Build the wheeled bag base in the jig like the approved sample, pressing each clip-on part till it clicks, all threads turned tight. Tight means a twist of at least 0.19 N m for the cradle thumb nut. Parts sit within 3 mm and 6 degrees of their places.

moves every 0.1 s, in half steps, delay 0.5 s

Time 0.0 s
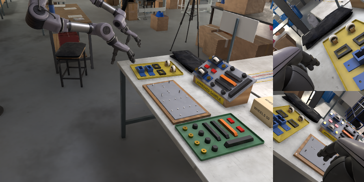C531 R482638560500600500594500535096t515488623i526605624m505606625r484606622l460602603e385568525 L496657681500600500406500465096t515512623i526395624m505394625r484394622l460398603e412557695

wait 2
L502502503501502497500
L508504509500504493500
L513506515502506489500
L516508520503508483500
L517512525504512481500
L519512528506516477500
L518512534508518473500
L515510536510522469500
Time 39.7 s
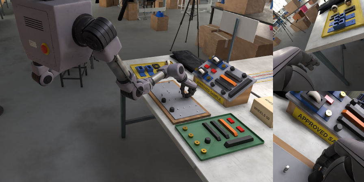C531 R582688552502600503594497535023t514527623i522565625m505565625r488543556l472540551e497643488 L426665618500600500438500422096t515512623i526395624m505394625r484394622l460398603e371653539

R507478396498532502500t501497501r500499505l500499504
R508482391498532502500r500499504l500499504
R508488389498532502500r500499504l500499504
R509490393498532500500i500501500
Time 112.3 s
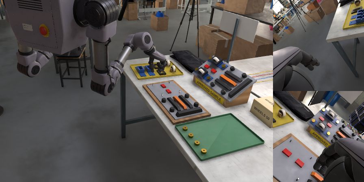C531 R532644549500600500591500542029t515525624i522569625m505569625r489540566l473538560e463635484 L398645617500600500454500411096t515512623i526395624m505394625r489460566l473462560e359635530

B500501499
B500502495
B499505488
B499509481
B499512475
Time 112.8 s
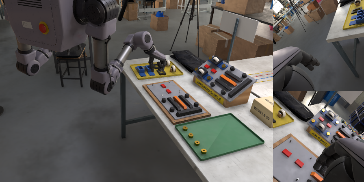C531 R532644549500600500591500542029t515525624i522569625m505569625r489540566l473538560e462633484 L398645617500600500454500411096t515512623i526395624m505394625r489460566l473462560e359633529

B499515469
B499518462
B499520456
B499523451
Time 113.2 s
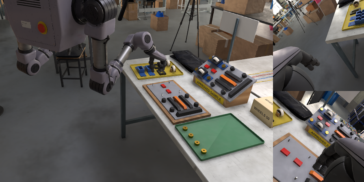C531 R532644546500600500592500540029t515525624i522569625m505569625r489540566l473538560e461633483 L400645618500600500452500412096t515512623i526395624m505394625r489460566l473462560e359633531

B499526446
B498528441
B498530436
B499532431
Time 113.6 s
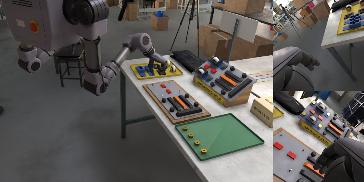C531 R531644537500600500595500531029t515525624i522569625m505569625r489540566l473538560e455633481 L407645621500600500443500418096t515512623i526395624m505394625r489460566l473462560e358633538

B499534427
B499536425
B499537421
B499538420
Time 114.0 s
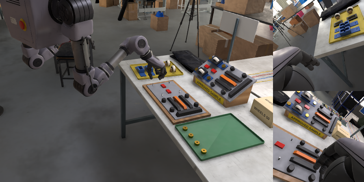C531 R529644524500600501599500517029t515525624i522569625m505569625r489540566l473538560e445633480 L418645625500600500432500427096t515512623i526395624m505394625r489460566l473462560e357633551

B499539417
B499540416
B499539417
B499539416
